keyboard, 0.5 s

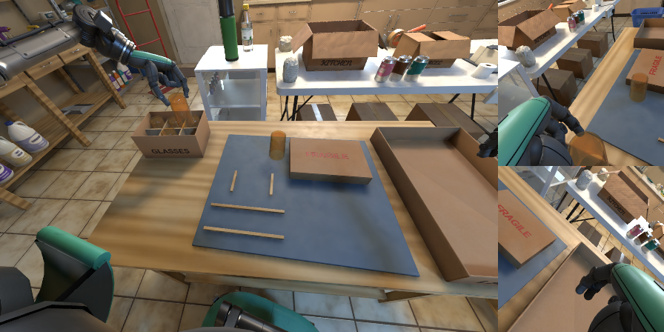R 452 269 211, 0 100 0, -4 0 100, 60, tips 15 9 124, 23 84 125, 7 85 125, -10 40 66, -21 39 60. L -226 252 495, 27 91 -31, -74 -1 -67, 30, tips 15 -15 125, 15 -74 125, 6 -45 62, -10 -43 56, -22 -42 50. Base. Head 20 40. Camera 474, -4 75 66, 100 6 0

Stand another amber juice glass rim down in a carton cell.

L> a8 f13 w6 x16
